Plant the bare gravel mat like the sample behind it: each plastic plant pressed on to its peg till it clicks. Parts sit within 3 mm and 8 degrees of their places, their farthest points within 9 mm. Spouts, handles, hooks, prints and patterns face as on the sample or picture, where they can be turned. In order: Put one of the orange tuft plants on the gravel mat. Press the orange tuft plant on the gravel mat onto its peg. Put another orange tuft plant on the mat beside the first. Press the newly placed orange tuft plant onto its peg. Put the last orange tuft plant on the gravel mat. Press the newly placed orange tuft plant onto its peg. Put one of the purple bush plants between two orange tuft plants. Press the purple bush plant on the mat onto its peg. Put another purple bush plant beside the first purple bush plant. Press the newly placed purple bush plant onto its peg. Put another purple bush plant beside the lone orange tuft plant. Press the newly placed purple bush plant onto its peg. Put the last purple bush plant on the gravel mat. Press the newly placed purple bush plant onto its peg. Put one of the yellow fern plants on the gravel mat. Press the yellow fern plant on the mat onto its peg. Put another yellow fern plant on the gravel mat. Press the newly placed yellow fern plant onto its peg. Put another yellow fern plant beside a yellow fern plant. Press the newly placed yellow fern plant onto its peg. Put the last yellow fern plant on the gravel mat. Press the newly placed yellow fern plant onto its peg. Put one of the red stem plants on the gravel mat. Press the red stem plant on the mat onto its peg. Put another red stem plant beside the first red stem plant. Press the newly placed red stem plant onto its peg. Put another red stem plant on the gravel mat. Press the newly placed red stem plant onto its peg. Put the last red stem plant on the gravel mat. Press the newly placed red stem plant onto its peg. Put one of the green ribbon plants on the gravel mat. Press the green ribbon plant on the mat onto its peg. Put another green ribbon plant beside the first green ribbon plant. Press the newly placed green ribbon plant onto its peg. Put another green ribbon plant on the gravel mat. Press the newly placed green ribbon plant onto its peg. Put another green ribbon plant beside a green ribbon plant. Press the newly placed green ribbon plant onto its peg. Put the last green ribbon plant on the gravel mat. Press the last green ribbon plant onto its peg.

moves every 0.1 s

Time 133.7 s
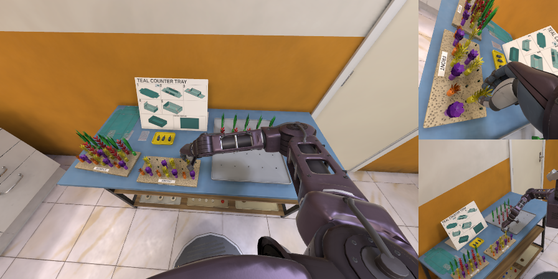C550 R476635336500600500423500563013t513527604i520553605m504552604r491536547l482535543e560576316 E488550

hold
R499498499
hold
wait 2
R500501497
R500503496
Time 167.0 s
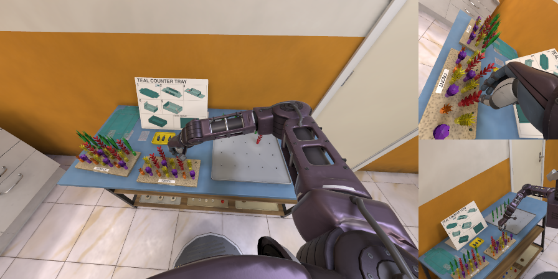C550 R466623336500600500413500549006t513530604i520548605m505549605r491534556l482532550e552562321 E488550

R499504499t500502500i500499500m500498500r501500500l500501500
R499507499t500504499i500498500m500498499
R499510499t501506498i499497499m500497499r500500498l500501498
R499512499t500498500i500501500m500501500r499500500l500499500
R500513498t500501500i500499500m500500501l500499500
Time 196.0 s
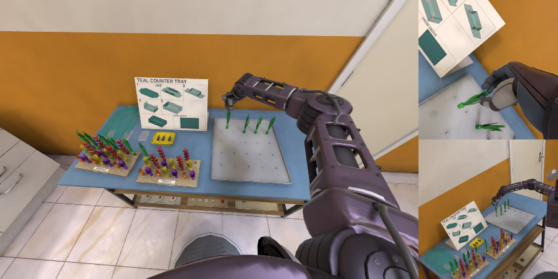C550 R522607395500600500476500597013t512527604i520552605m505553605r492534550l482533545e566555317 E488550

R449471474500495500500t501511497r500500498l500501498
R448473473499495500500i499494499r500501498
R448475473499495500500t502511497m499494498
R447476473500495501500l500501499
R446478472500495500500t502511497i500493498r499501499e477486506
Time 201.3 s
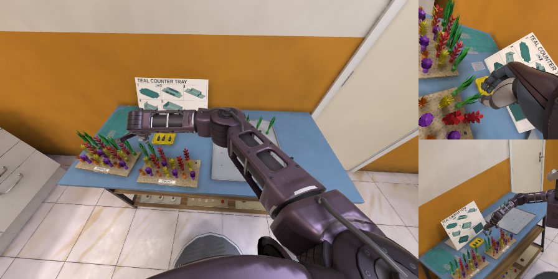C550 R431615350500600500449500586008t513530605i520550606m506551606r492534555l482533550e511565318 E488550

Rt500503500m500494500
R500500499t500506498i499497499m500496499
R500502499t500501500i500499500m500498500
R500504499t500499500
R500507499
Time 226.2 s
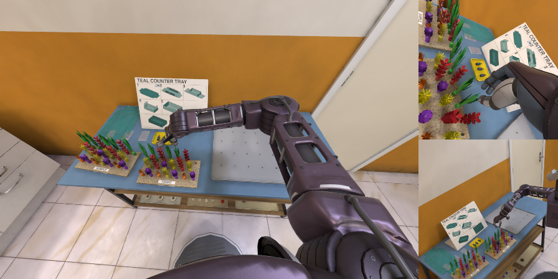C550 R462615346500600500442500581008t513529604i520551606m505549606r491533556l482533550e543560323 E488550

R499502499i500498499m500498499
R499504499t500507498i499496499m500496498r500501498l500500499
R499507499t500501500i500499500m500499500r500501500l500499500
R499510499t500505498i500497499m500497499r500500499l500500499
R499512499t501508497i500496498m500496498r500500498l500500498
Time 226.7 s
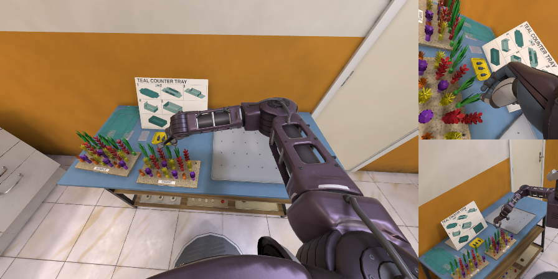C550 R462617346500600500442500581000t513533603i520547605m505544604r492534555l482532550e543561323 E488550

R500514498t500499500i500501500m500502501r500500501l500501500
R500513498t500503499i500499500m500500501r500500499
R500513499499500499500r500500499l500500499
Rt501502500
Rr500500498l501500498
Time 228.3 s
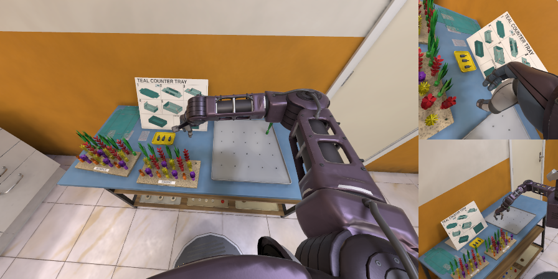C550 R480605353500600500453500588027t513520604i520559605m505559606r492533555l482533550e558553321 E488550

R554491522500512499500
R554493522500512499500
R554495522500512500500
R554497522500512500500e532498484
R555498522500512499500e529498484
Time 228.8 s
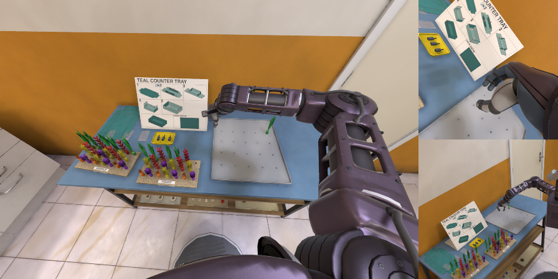C550 R506602364499600500471500596028t513519604i520559605m505560606r492534555l482533550e575552313 E488550

R554499522500512499500e525498485
R554500522500513500500e523500485
R555501523501513500500e520501486
R555501523501512499500e517502487
R554502522500512499500e514501490
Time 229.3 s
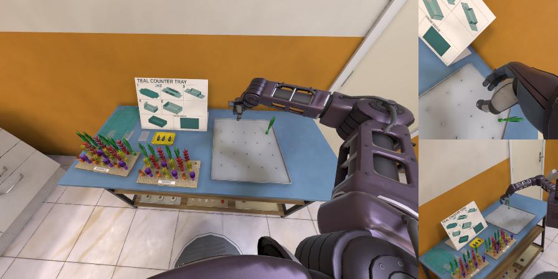C550 R533603376500600500491500600028t513519604i520559605m505560606r492534555l482533550e585552306 E488550

R555503522500512500500e511501491
R554504522500512500500
R554506522501512499500
R554507523501512499500
R553509522500512499500
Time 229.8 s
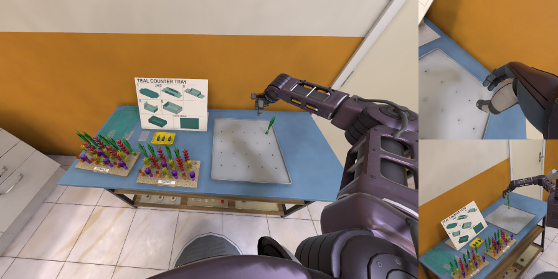C550 R560605387500600500512500599028t513519604i520559605m505560606r492534555l482533550e588553303 E488550

R552510521500512500500
R549512519500511500500
R544512518501510500500
R535513515501508499500
R526515511501506499500
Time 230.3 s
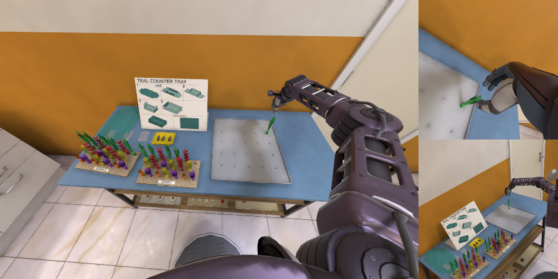C550 R583611396499600499529501596028t513519604i520559605m505560606r492534555l482533550e584557307 E488550

R516514507501504499500
R509513503
R503508501
hold
hold
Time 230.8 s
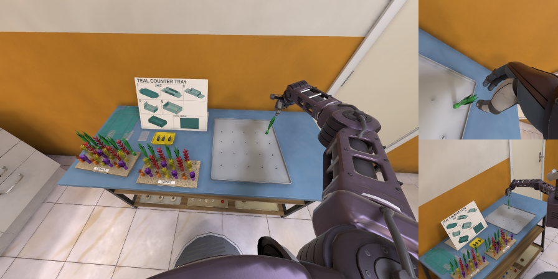C550 R588617398500600500532500595028t513519604i520559605m505560606r492534555l482533550e580561309 E488550

hold
R498507498
R498515498
R498518499
R498516499t500505500i500494500m500494499
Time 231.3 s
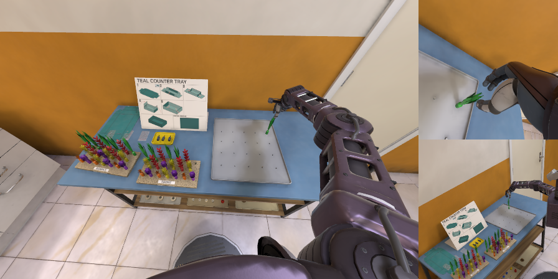C550 R588622398500600500532500595028t513519604i520559605m505559606r492534555l482533550e579563310 E488550

R499511499e495503502
R499507498t500505500i500494500m500494500
Rt500504500i500495500m500495500
Rt500504500
Rt500502499i500498499m500499499
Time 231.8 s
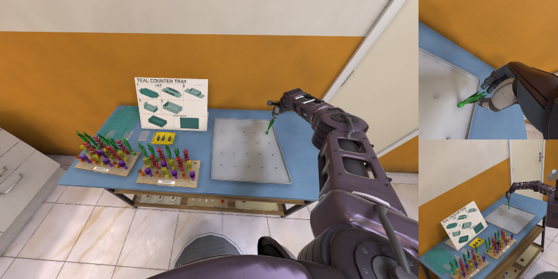C550 R588624398500600500532500595016t513524605i520552606m505552606r492534555l482533550e577564311 E488550

R499498498t500507498i499497499m500498499r500500499l500500499
R499492498t501512496i499495498m500495497r500500497l501500498
R498485498t501513496
R490479494500498500500i499493498m500493498l501500498
R481477489500496500500r500500498l500500498
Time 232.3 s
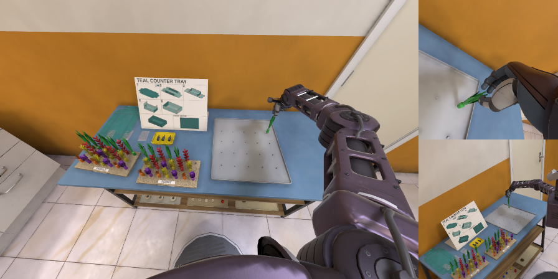C550 R586619397500600500531500595012t513527604i520551605m505552605r492533553l483533547e580561309 E488550

R467478482500492500500m500494498r500500498
R457480477500489500500r500500498l500500498
R450484473500487500500r500500498
R447486472500486500500
R446489471499486500500r500500498l500501498e509492492
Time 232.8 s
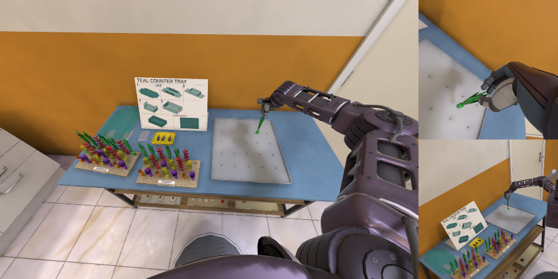C550 R564611387501600501512499599011t513527604i520550605m505551605r492533550l482533545e589556303 E488550

R447491472499486501500e504492497
R446493472499486501500
R446495472499486501500
R446496472500486500500r500501499l500501499
R446497472500486500500
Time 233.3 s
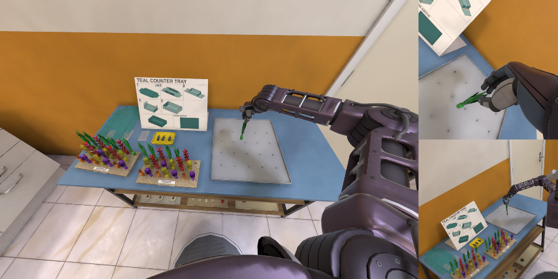C550 R539608373500600500489500599011t513527604i520550605m505551605r492534548l482535543e590553302 E488550

R446497472500486500500
R447498472499486500500
R446499472499486500500r499501499e483498514
R446500472500486500500e482498514
R446502472500486501500e477501516
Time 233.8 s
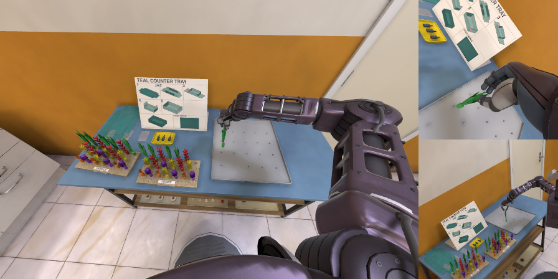C550 R513608361501600500466500594011t513527604i520550605m505551605r491535547l482535543e583554308 E488550

R447503472500487501500e475504516
R447506472499487500500r500501500e472505517
R449506473500487500500e471505516
R454509476500488500500e472505514
R461510479500489501500e474507511
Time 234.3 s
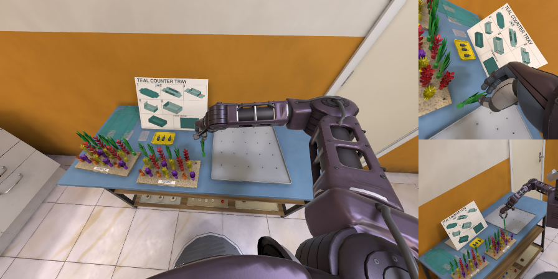C550 R490611349500600500447500585011t513527604i520550605m505551605r491536547l482535543e569556316 E488550

R470513483500492500500
R478515487500494500500
R487514492
R494511497
R498506499
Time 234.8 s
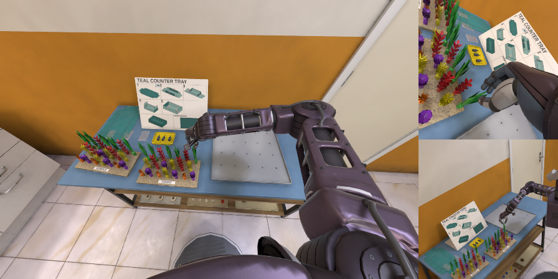C550 R482617345500600500442500581012t513526604i520550605m505552605r491536547l482535543e562560319 E488550

R500502499
hold
hold
R499500499
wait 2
R499500499
hold
Rt501510498i499496499
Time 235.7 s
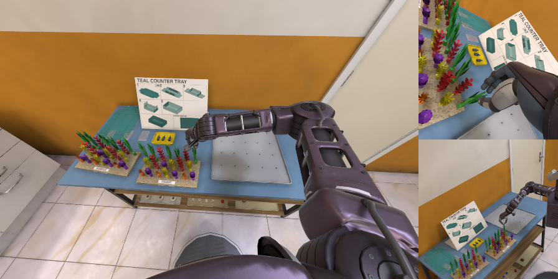C550 R482618345500600500442500581013t513525604i520551605m505552605r491536547l482535543e562561319 E488550

R500500499t501508498i499497499m500495498
hold
hold
R498501499
R497503499
R497506499
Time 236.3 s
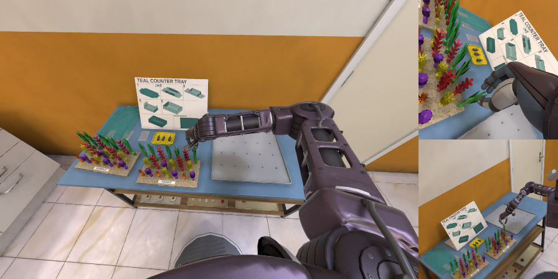C550 R482619345500600500442500581014t513525604i520551605m505552605r491536547l482535543e562561319 E488550

R498508499
R499506499t501510497i499495498
hold
hold
Rt500511497
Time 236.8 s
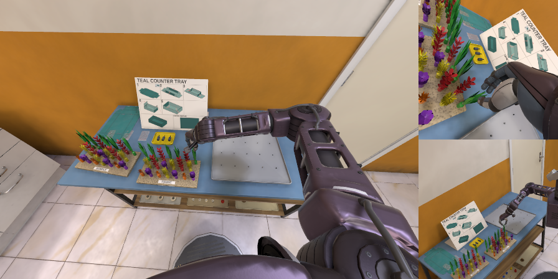C550 R481621345500600500442500581014t514525604i520551605m505552605r491536547l482535543e561563319 E488550

Rm499494498
R500500499t500505499i500498500m500497499
R500501499t501500500i500500501m501500500
R501501499t500498500i500502500m501502500
R501500499t500496500i500504500m500504500
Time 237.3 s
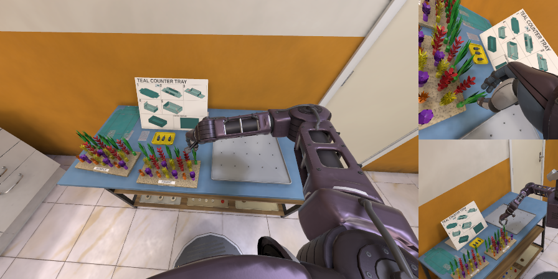C550 R482621345500600500442500581017t514523604i520552606m506553605r491536547l482535543e562563319 E488550

R501497499t500495500i500507499m499507500r500500501l500500501
R500492499t499495500r500497503l501498502
R499487499t499506500i500495500m500495500r500498508l501498507
R499484497t499506500i500496500m500495500
R499485497i500495500m500495500
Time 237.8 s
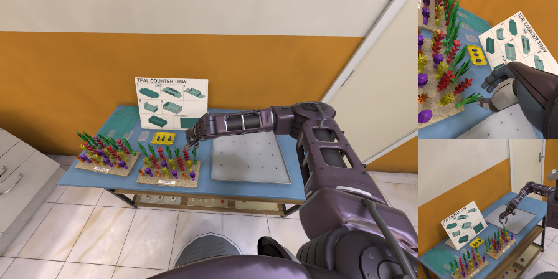C550 R482617344500600500442500581016t513525604i520553605m505554605r492533554l482533549e562561319 E488550

R499490498t500505500i500494500m500494500l500500502
Rt500504500i500495500
R499499499t500504500i500495500m500494500
R499501499t500504500
R499503499t500503499i499498499m500498499
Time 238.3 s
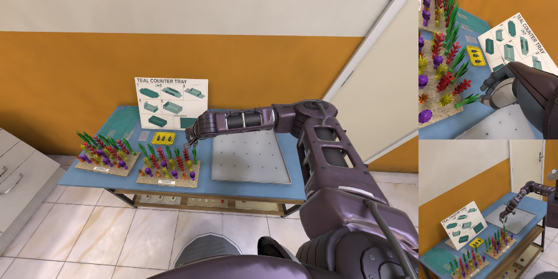C550 R482615344500600500442500581005t513530604i520547605m505547606r491534555l482533550e563560319 E488550

R499505499t500502500i500499500m500499500
R499508498t500504499i499497500m500498499
R499511498t501508497i499496499m500496498r500500498l500500498
R500514499t500500501i500501500m500502501r500500501l501500500
R500515499t500499501i501502500r500500501l500500501
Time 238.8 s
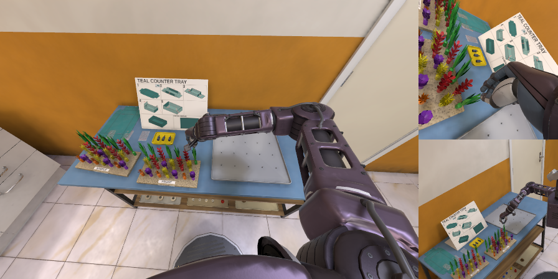C549 R482617345499600501442499581000t512534603i519546605m505544603r492534555l482533549e562562319 E488550

Rm500504503r500500501l500500501
Rt501499500i500499500m500502502
Rt501503499i499496499m500500501r500500498l500500498
Rr500500497
Rl501500498
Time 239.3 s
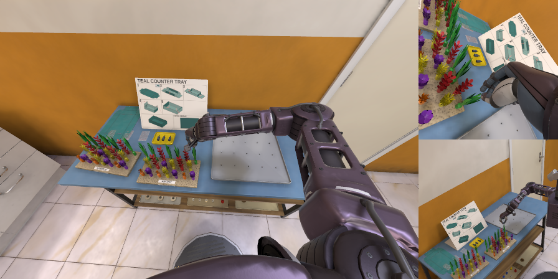C549 R481618345499600501442499581000t512535603i520545605m505544603r492534554l482533549e562562320 E488550

R501507500m500500501r500500498l501500498e501498500
R501499500r500500498
R500492501t501495501i500505500m500507502r500500499
R501483500t501481502i502517501m501519503r500500502l500500501
R505473501t500472501i500522501m500524501r500501503
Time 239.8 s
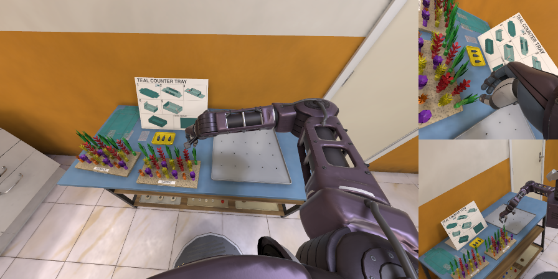C550 R482613344500600500442500581016t513526605i521554606m505556606r492533553l482533548e563559319 E488550

R511469502t500476500i500522500m500521500
R521472507r500500502l500500502
R531477512t500494500
R540485516m500502500
R544490517i500501500
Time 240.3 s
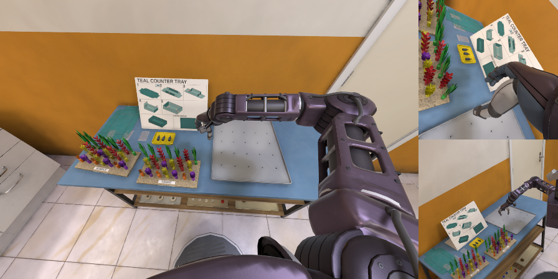C550 R496602350500600500442500581053t513506605i520572605m505572605r492534555l482533550e574552314 E488550

R542496516
R537498514
R530499512
R524499509
R517499506
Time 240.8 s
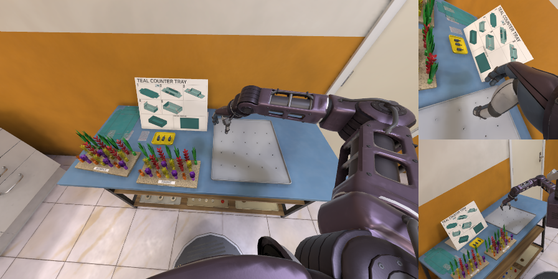C550 R512601356500600500442500581053t513506605i520572605m505572605r492534555l482533550e585552306 E488550

R511500504
R505500502
hold
hold
hold
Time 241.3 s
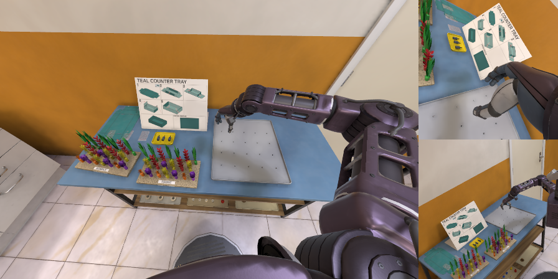C550 R515602357500600500442500581053t513506605i520572605m505572605r492534555l482533550e587552305 E488550

hold
hold
hold
hold
hold
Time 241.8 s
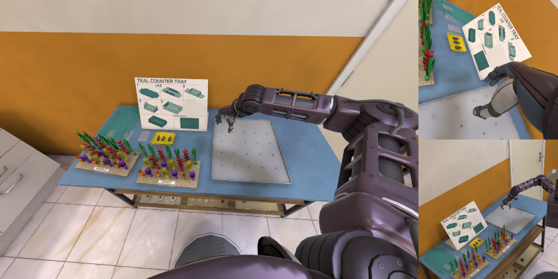C550 R515602357500600500442500581053t513506605i520572605m505572605r492534555l482533550e587552305 E488550

done
